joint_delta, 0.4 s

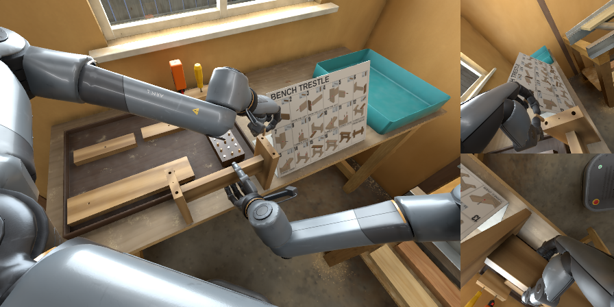R joints 65 36 -113 115 -16 -54 -75, 442 100 945, 74 67 -1, 0 -1 -100, 63, tips 17 5 124, 27 85 125, 6 85 124, -16 85 121. L joints 79 68 -92 126 42 -43 65, 539 47 1056, 6 -4 -100, -83 55 -7, 0, tips 17 -36 107, 25 -54 109, 6 -45 63, -13 -42 57. Torso joints 752. Base. Camera 120 21 1498, 57 17 -80, 29 -96 0

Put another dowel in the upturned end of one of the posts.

R496498498495498503503485t505551487i501477497m498486498r496494500 L497491495492504496495500t501495498i500506497m500500500r500501501 B500500500
